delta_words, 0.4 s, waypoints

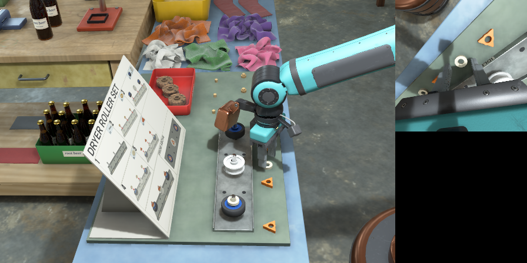R 131 839 977, 0 100 0, -56 0 -83, 42. Camera 882, -4 60 80, 100 7 0

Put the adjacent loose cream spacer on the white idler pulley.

R down 17 tipaway 0
